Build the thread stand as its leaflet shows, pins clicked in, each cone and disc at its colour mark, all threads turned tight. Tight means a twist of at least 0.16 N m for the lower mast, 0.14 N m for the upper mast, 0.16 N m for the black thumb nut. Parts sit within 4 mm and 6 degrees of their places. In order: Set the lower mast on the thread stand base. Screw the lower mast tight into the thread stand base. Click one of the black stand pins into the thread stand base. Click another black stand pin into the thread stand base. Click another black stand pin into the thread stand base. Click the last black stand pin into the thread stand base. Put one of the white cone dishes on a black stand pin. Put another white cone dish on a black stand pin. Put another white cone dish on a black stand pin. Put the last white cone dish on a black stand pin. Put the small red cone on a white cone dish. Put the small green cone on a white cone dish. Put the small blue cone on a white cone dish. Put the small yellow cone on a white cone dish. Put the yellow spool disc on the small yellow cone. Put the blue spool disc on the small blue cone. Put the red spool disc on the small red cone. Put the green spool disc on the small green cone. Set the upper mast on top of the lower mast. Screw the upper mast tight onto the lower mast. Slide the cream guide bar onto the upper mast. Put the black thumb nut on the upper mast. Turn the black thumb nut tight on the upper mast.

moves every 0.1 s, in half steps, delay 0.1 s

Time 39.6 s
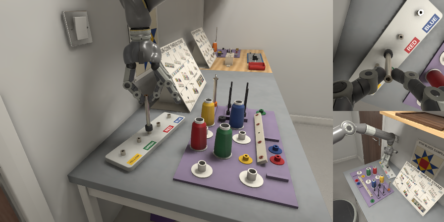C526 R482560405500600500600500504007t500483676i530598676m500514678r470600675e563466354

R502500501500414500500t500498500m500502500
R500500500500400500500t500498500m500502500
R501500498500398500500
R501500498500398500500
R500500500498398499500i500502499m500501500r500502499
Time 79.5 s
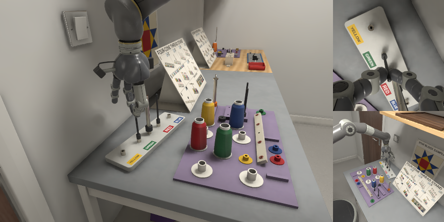C526 R473566392494599509448490585000t500487674i530599675m500510677r470594676e565463357

R503512499
R502506501
R500502500
R500498500
hold
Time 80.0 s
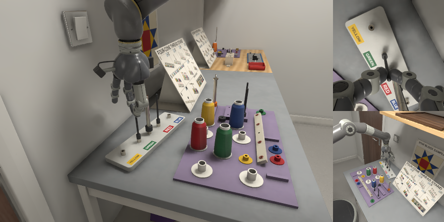C526 R474565392495600508448490585000t500487674i530599675m500510677r470594676e565462357

hold
R502498501t500511496i500499500m500482492
Rt500504499m500494498
Rt500499500i500501500m500501500
R500496500t500498500i500501500m500502500
R502476501t500497499m500503499
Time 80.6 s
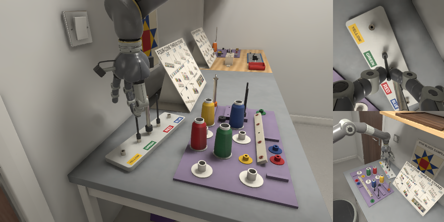C526 R474565392495600508448490585003t500485675i530599675m500512678r470594676e565462357

R507452503500502500500t500496499m500503499
R534432512500504500500t500486500i500512492m500514500r500514493
R564428523500506500500t500488501i500515491m500513501r500517491
R589438531500506500500t500491501i500516490r500517490
R605452535501508498500i500515489r500516489
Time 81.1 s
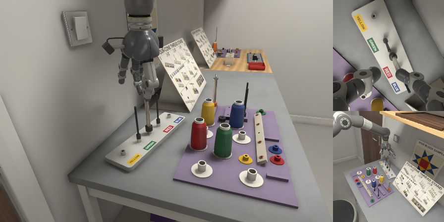C526 R483550396494599509451489586027t500474675i530610668m500524678r470607670e572449357

R612468538499510497500i500510492r500514490
R614478539498510499500i500508493r500511492
R616486540499510497500r500506495
R616492540499512497500
R614500539499512497500i500502498
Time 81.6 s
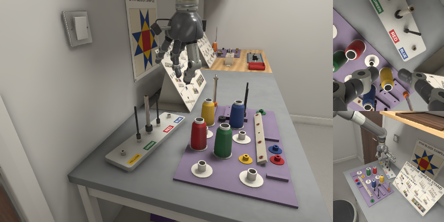C526 R515543406495599509459490590031t500472676i530623658m500526678r470624658e592428358

R616504540499510497500i500501499r500502498
R616508540501510498500
R614512539501512498500r500503497
R614518539498510499500
R611524540498508499500
